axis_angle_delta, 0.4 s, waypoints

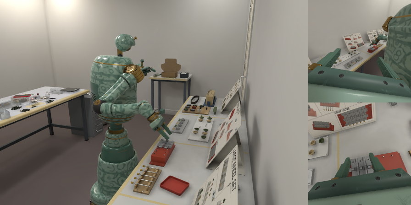R 94 -590 911, 46 -49 -74, -75 -66 -4, 56. L 361 107 1157, -10 -99 -7, -96 11 -25, 110. Base. Camera -597 -1588 1469, 49 82 -28, 86 -52 -1

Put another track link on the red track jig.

right position: 16.9 0.5 0.8; rotation: 0.40 -0.74 0.53 8.1
left position: 0.0 0.0 0.0
base: 0.0 0.0 0.0
